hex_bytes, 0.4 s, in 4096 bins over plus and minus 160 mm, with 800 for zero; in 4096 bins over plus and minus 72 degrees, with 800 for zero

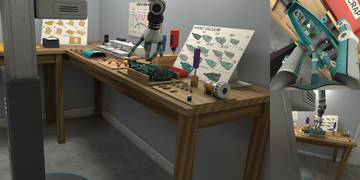R 76 220 1398, -11 97 21, 40 24 -88, 4, tips 0 -10 146, 90 -29 145, 6 8 146, -6 8 147, -92 -30 144. Base. Camera 1179, 1 27 96, 100 -4 0

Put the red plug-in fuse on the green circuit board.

8326F19F08267FF7B0FFF800800800800800800800800800800800800800800800800800800
